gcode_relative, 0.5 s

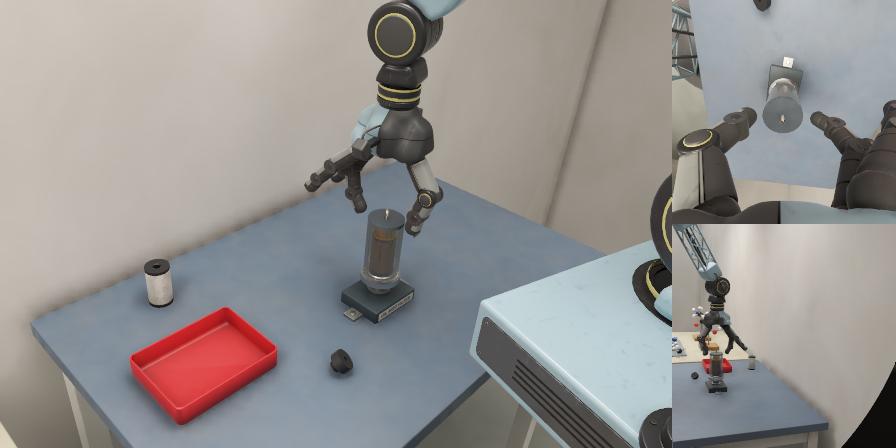R 470 151 978, 0 0 -100, 92 40 0, 74, tips 0 -50 176, 30 125 157, 0 48 178, -30 120 161. Camera -181 629 1453, 73 -43 -53, -48 -87 5

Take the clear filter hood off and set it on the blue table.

G91 G1 X0.2 Y0.0 Z-6.1 A0.0 B0.2 C-0.2 S74.6
M100 (ring) 0.0 0.7 -0.2
